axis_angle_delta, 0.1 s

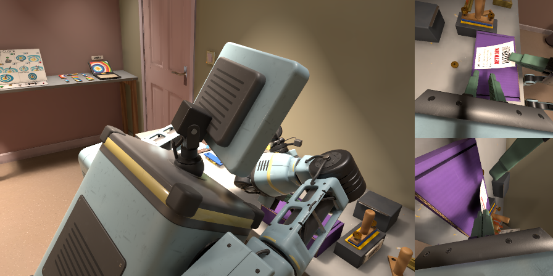R 557 -37 121, 74 -43 -51, 57 2 82, 0. L 632 25 129, -3 -67 -74, -100 8 -3, 23. Base. Camera -198 -473 700, 58 71 -40, 78 -62 5

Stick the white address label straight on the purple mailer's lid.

right position: -0.8 -0.1 -1.5; rotation: 0.13 0.98 -0.17 0.1; gripper: 0.0
left position: 0.2 -2.0 -0.9
base: 0.0 0.0 0.0
